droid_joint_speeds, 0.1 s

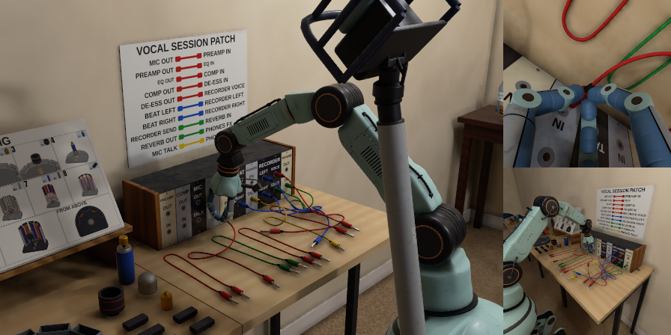R joints -9 27 82 -5 49 -89, 586 84 53, 18 -1 -98, -18 98 -4, 4, tips 0 -13 143, 7 5 144, -7 6 144. Torso joints 131. Base. Camera -596 1187 782, 65 -68 -33, -72 -69 0

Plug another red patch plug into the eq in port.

[-0.01, -0.15, 0.39, -0.10, -0.61, 0.11, 0.93, 0.000, -0.070, 0.061, 0.034, 0.066, 0.062, -0.003, 0.091, 0.059, 0.000, 0.000, 0.000, 0.00]
